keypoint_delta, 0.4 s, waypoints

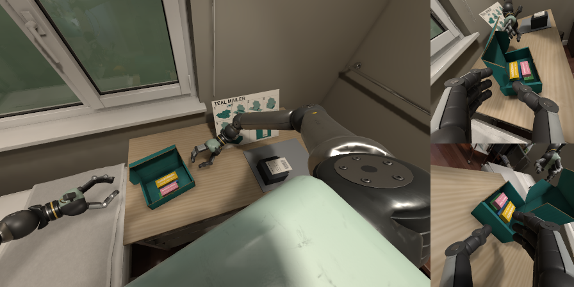R -89 663 399, -74 43 -51, -63 -71 31, 36, tips 0 -28 145, 23 26 147, 0 25 146, -23 26 147. L -409 580 232, 67 38 64, 49 41 -77, 36, tips 0 27 145, 23 -26 146, 0 -26 147, -23 -26 146. Base. Head -30 52. Camera 779, 0 79 61, 100 0 0

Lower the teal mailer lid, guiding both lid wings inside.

R504479535491462475487496524t500500500i500500500m500500500r500500500 L445526564544456437548495461t500500500i500501500m500500500r500499501
